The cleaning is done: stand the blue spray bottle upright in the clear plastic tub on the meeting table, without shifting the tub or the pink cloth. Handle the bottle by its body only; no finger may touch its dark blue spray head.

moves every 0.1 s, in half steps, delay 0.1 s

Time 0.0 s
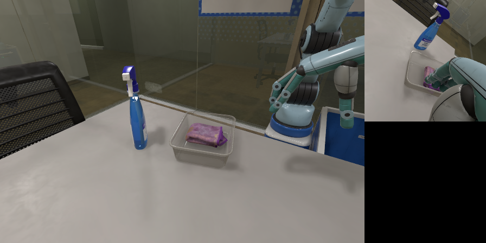C531 R568554345500600500417500556114t518487647i525624648m505625649r485625645l467623622e629478434

hold
R495500505t500501500i500499500m500499500r500499500
R488502515500498500500r500499500
R474504533500496500500t500503501i500498501m500498500r500498500l500499501
R457508553500492500500t500502501m500497500r500498500l500498501
R440512573498490502500t500501501m500498500
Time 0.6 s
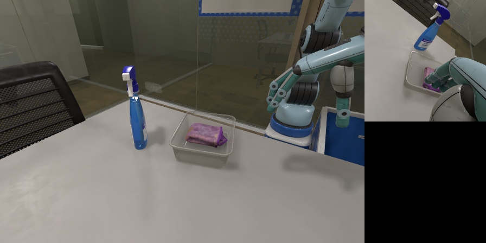C531 R566554347500600500416500555114t518489647i525623649m505624649r485624645l467623623e628478435

R426512590498488502500t500501500l500501499
R417514598498486502500i500499500m500499500r500499500l500499500
R410516604498486502500t500499500l500502499
R408518605496484503500t500501500i500499500r500498500l500499501
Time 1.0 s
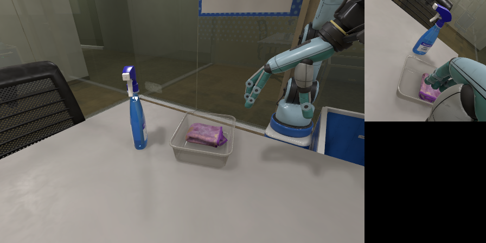C531 R555556360500600499413501549113t518490648i525621649m505622649r485622645l467621623e628475446

R408516605495484505500t500505501i500498500m500499500r500497500l500497502
R406516603493484505500t500501500m500498500r500499500l500499500
R405516601491484507500t500501500i500499500m500499500r500498500l500499501
R403518601489484507500t500507502i500496501m500497500r500498500l500499501
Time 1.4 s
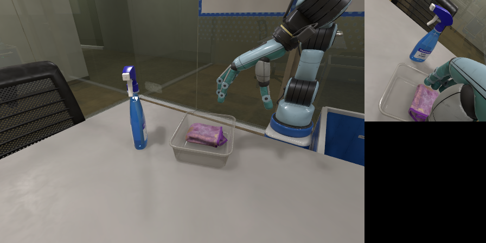C531 R539559377499600496409501541109t518493648i525619649m505620649r485620645l467619624e630473457

R401518600489484507500t500499500i500499500m500498500l500502499
R399518598487484508500t500500499i500498500m500497500r500498500l500499500
R397520596485482508500m500498500r500498500l500498501
R396520594481482510500t500503499i500498499m500497500r500498500l500498501
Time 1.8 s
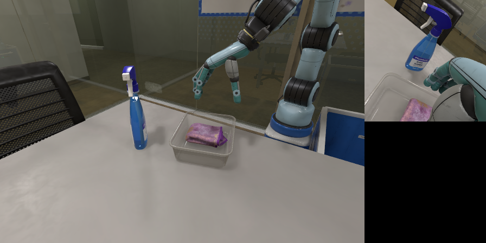C531 R523562393498599489405501532105t518494649i525616650m505617649r485618645l467618625e631473463

R394522591479482507500t500507501i500497500m500497500r500497500l500499501
R394522588475482507500t500502500i500500499m500498500r500498500
R395520580475484509500t500503500i500499500
R402516574475484509500i500498500m500498500r500498500l500499500
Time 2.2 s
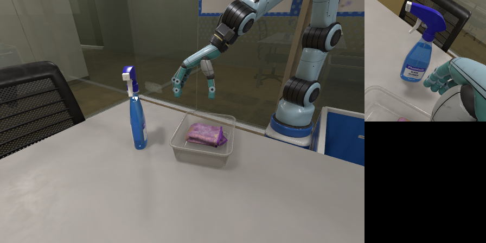C531 R506566406497597477402502521097t518499648i525614649m505614649r485615645l467615627e628473466

R411516565475486509500t500503500i500497500
R418514558477488507500t500499500i500499500
R423514551477490505500t500501500i500499500m500499500r500499500l500499501
R421514549475490505500i500499500m500498500r500498500e440536511
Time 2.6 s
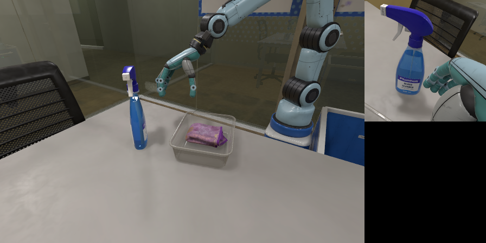C531 R491569416497593464401502511094t518500648i525611649m505612649r485613645l467614627e619474467

R420518546471488504500t500501500e436550514
R416518546467486504500t500501500i500498500m500498500r500498500l500502499
R409520547463486503500t500503500i500497500m500499500l500499500
R403522546459484503500t500502500i500498500m500498500r500498500l500498501
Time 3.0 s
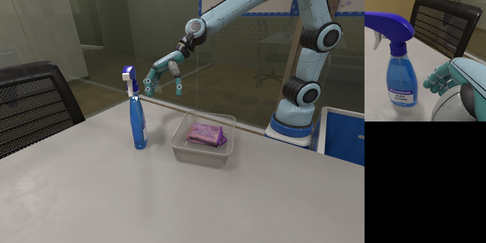C531 R479572423499587450400502504092t518501648i525610649m505611649r485611645l467613627e608481469

R400524544455484502500t500504500i500497500
R402522540453484502500t499500500i500500501
R413522533456486500500i500501500
R426518527462488499500t500499500i500501500
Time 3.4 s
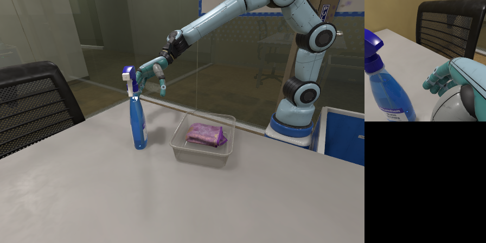C531 R463575430505573432400501494086t518504648i525607649m505609649r485609645l467611628e590491473

R445516519470490498500
R462510511478494499500
R479506505
hold
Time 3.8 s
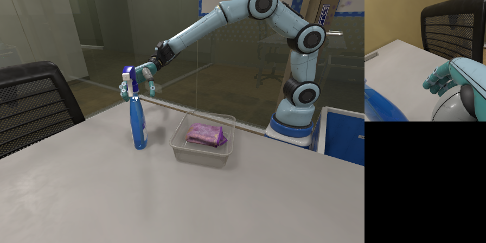C531 R453577433510559420401500488088t518503648i525608649m505609649r485609645l467611628e576501478

hold
hold
R502500498
R503500490500498500500t500501500i500499500r500498500l500498501
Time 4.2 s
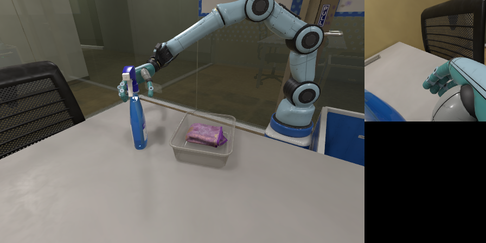C531 R452577433510557419401500488088t518503648i525608649m505609649r485609645l467611628e574502478

R505502478t500508500i500496500m500498500r500494500l500495502
R507506457500496500500t500503500i500497500m500497500r500497500l500498501
R512510437500496500500t500504500i500495500m500495500r500495500l500496501
R517516415500496500500t500504500i500495500m500495500r500495500l500495500
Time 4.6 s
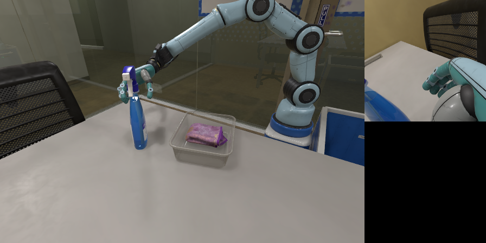C531 R452577429511557419401500486080t518508648i525605649m505607649r485605645l467607630e574502477

R518518404500496500500t500504500i500495500m500495500r500495500l500496500
R519520400t500504500i500495500m500495500r500495500l499501499
R516520405t500504500i500495500m500495500l499504498
R514516419t500502500i500498500m500499500l499503498
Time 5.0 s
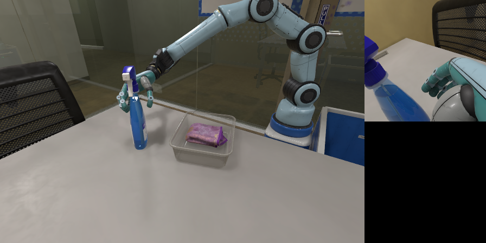C531 R455581413513557419401500484069t518512648i525599649m505600649r485599645l468599632e575502472

R512510435t500510500i500495500m500497500l499501498
R508506455t500501500i500499500m500499500l499507498
R505502472t500503500i500497500m500498500l499504498
R502502484t500496500i500502500l500499499
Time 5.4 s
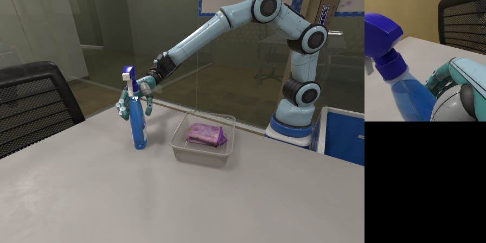C531 R457582403513557419401500484061t518518648i525595649m505597649r485597645l467602631e575503467

hold
R500500498
Rt500502500i500498500m500498500r500498500
Rt500505500i500495500m500495500r500495500l500497500
Rm500495500l500495500
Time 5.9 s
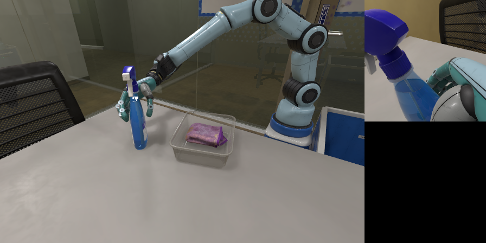C531 R457583402513557419401500484063t518515648i525596649m505596649r485597645l468599630e575503466

Rt500504500i500495500m500495500r500495500
Rt500504500i500495500m500495500r500495500l500495500
Rt500504500i500495500m500495500r500495500l500495500
Rt500504500i500495500m500495500r500495500l500495500
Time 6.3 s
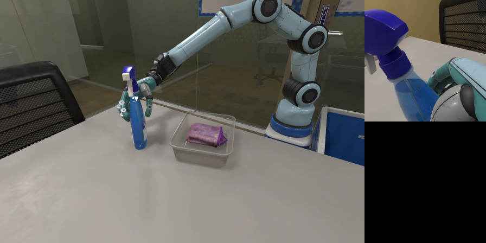C531 R457583402513557419401500484051t518521648i525589649m505590649r485591645l468594630e575503466

Rt500504500i500495500m499500500r500495500l500495500
Rt500505500i500495500m500501500r500495500l500495500
Rt500506499i500497499m500497499r500495500l500495500
Rt501520495i500490497m500493498r500497499
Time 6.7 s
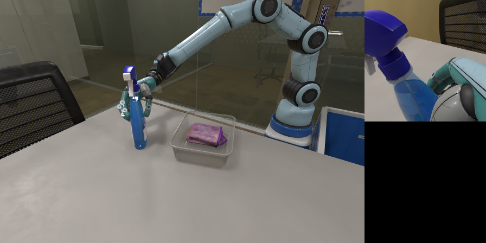C531 R457582402513557419401500484045t518524648i525585650m505588649r485585645l467587630e575503466

Rt503533489i500483495m500490497r500495499
Rt503537488i499481495m500490497r500494499
Ri499479495m501488497r500494499l500499500
Rl500498500
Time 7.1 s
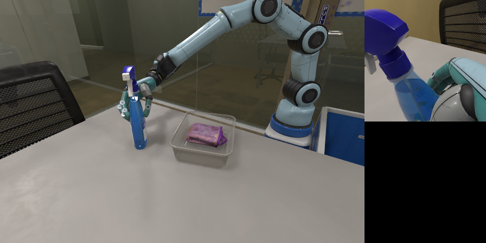C531 R457583402513557419401500484041t519527648i525585649m504587649r485585645l467584630e575503466

hold
Rm500489497
hold
hold
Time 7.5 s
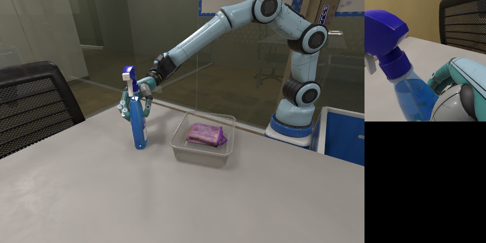C531 R457583402513557419401500484041t519527648i525584649m505586649r485585645l467582630e575503466

R500492500
R500482500
R504462499500498500500
R508440497500494500500
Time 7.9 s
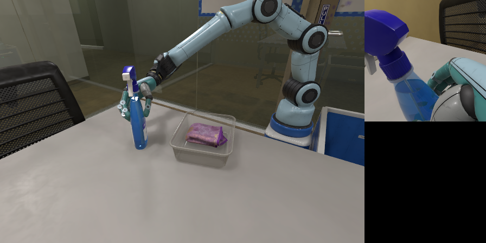C531 R457582402513557419401500484041t518527648i524584649m504586649r485585645l467582630e576503466

R519422492500486500500
R532410488500480500500
R547408482500470500500
R555412479500464500500
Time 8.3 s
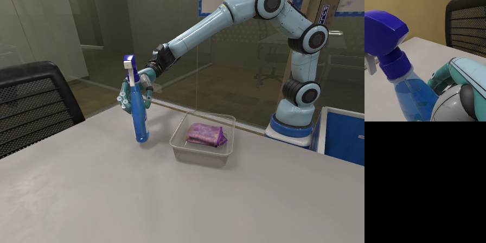C531 R460572401518557420402500478041t518527648i524584649m504586649r485585645l467582630e578499466

R557430477500462500500
R553446478500464500500
R542464483500470500500
R530476488498478500500t502536488r501493498
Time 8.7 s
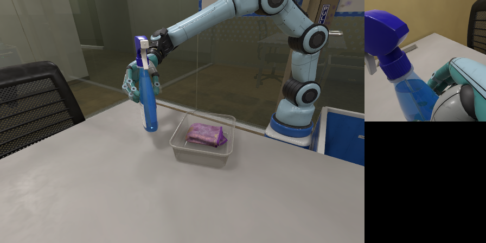C531 R470560397533558425409500460041t518527648i524584649m504586649r485585645l467582630e580496466

R517486494
hold
hold
hold
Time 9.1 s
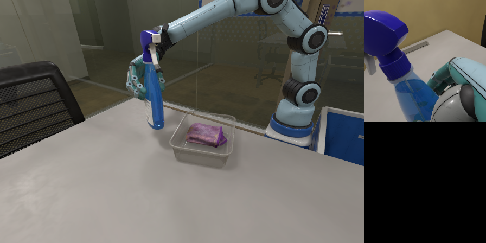C531 R474557396540557428413500451041t518527648i524584649m504586649r485585645l467582630e580496466

R506496499500496500500
R513496494500492500500
R526494487500484500500
R538494483500476500500
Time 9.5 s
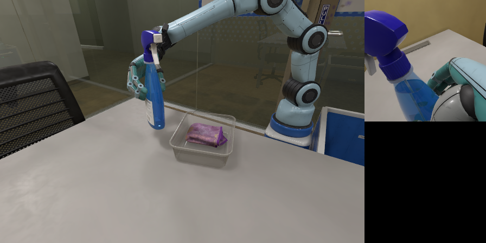C531 R475557395541557429414500449041t518527648i524584649m504586649r485585645l467582630e580496466

R551494476500466500500
R562496472500458500500
R568496468500454500500
R573494467500452500500
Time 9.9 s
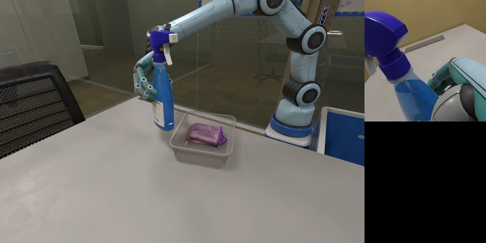C531 R483557392552558437423500436041t518527648i524584649m504586649r485585645l467582630e578497464

R573494465500450500500
R575496463500450498500
R575496465500450498500
R575498465500452498500
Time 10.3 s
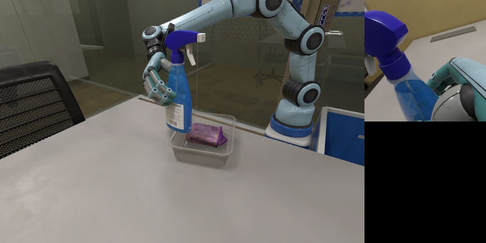C531 R496557387567558454443500418041t518527648i524584649m504586649r485585645l467582630e575498460

R571504467498454500500
R564512470498458500500
R549532476498466500500
R537552480500476498500
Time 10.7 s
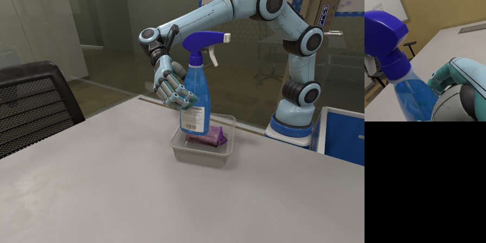C531 R508558382577558472467499406041t518527648i524584649m504586649r485585645l467582630e573500455

R522570489500486500500
R513582494500492500500
R504582499
R502576500
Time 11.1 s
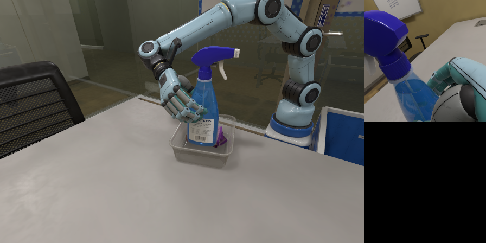C531 R513568380579558481477499403041t518527648i524584649m504586649r485585645l467582630e571504452

R500556502
R500542502
R500526502
R500514500
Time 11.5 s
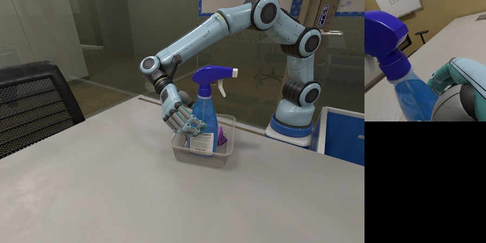C531 R513579380580557481478499403041t518527648i524584649m504586649r485585645l467582630e568508451

R500506500
hold
hold
R500504500t501519496i500490498m500494499r500497499
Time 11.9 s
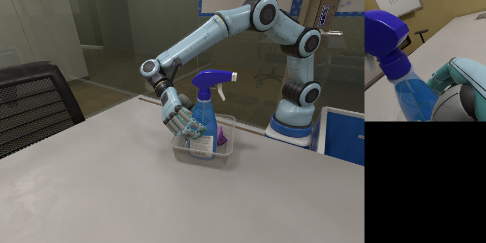C531 R513581380580558481478499403041t518527648i524584649m504586649r485585645l467582630e567508451

Rt499500500i500499500m500499500r499500500
Rt500499500i500501500m500501500r500501500l500501500
R502502500
Rt499500500i500501500m500501500r501501500l500502500
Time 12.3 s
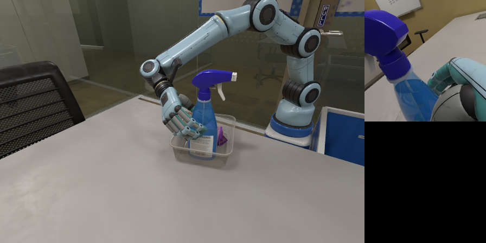C531 R513581380580558481478499403044t518524648i525585649m504587649r484585645l467582630e567509450

Ri500501500m500501500r500502500l500502500
Rt499496500i500505500m500505500r500506500l500506500
Rt500493500i500507500m500507500r500507500l500510500
Rt500495500i500505500m500505500r500504500l500509500
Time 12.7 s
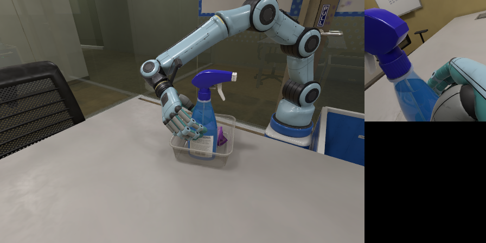C531 R513582380580558481478499403048t518523648i525588649m504589649r485588645l467585630e567509450

Rt500498500i500501500m501501500l500506500
R496498501t500499500i500501500m501501500r500501500l500504500
R490498503t500496500i500504500m500504500r500505500l500506500
R477494505t500493500i500508500m500508500r500508500l501505500
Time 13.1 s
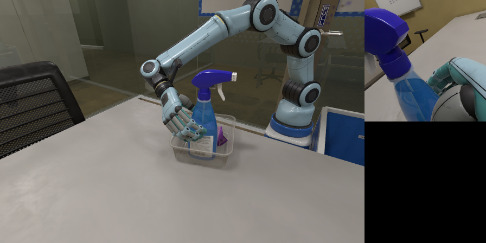C531 R513582380580558481478499403057t518518648i525592649m505594649r485592645l467595630e567509450

R461490509t500490500i500510500m500510500r500511500l500508500
R442482515t500489500i500511500m500511500r500511500l500510499
R423476519t500489500i500511500m500511500r500511500l500511497
R406466523t500489500i500511500m500511500r500511500l500510496
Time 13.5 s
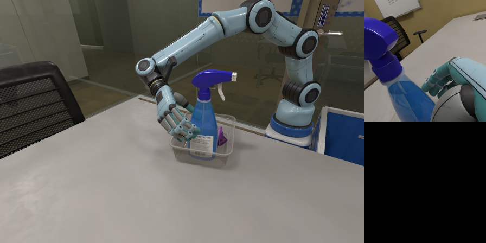C531 R508580382580558481478499403078t518508648i525603650m505605649r485604645l467606630e563511451

R396458525t500491500i500508500r500509500l500508497
R396454525r500505500l500504499
R402456522
R419462520l500500501
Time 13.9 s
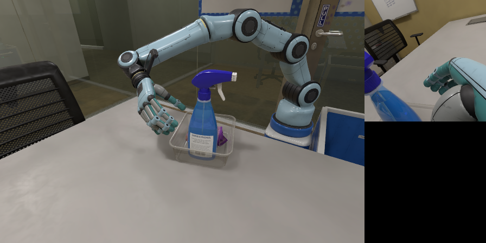C531 R491574385579558481478499403102t517496648i525615650m505616650r485616645l467617626e553519452

R442472515
R465480510
Rl500500501
Rl501498501
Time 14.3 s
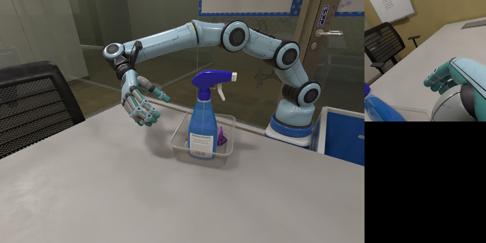C531 R480569388579558482478500403102t517495648i525615650m505616649r485616645l467616626e544526452

Rl500500501
Rl500501499
hold
R500500500l500501500
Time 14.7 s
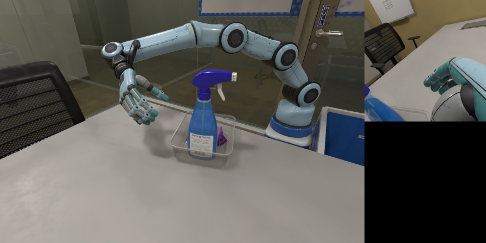C531 R479568388580558481478499403102t517495648i525615650m505616649r485616645l467615626e544527452

Rl500501500
hold
hold
hold
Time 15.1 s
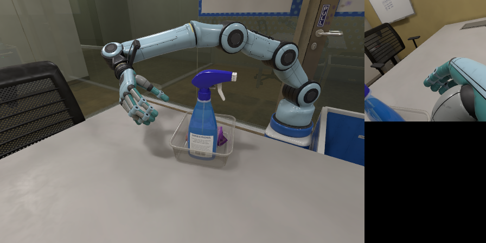C531 R479568388580558481478499403102t517495648i525615650m505616649r485616645l467617626e544527452

hold
hold
hold
hold
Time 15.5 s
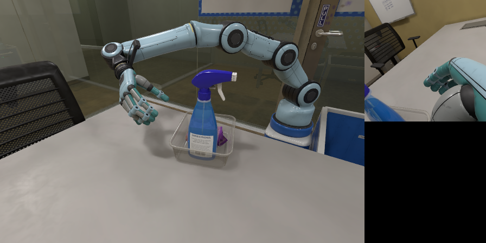C531 R479568388580558481478499403102t517495648i525615650m505616649r485616645l467616626e544527452

hold
hold
hold
hold
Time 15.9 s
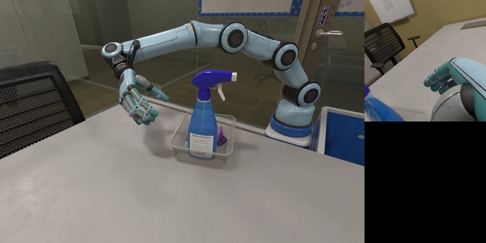C531 R479568388580558481478499403102t517495648i525615650m505616649r485616645l467616626e544527452

done
